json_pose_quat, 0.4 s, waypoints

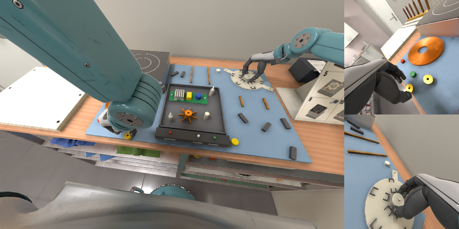R 696 -304 34, 0 0 -100, 91 41 0, 33, tips 16 22 124, 24 71 126, 6 71 124. L 313 180 58, 0 0 -100, -17 -99 0, 35, tips 15 -22 125, 24 -72 126, 7 -72 125. Base. Camera 169 9 389, 57 7 -82, 13 -99 0
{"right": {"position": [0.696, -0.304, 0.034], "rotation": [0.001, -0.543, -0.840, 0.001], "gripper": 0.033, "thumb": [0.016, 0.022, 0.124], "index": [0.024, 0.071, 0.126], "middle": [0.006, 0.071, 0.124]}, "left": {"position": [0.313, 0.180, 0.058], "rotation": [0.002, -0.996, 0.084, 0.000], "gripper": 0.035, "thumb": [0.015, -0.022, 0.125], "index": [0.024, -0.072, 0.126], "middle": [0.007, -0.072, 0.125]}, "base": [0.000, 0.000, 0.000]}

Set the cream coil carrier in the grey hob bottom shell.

{"right": {"position": [0.696, -0.303, 0.040], "rotation": [0.000, -0.542, -0.840, 0.000], "gripper": 0.017, "thumb": [0.016, 0.041, 0.119], "index": [0.023, 0.058, 0.123], "middle": [0.006, 0.064, 0.123]}}
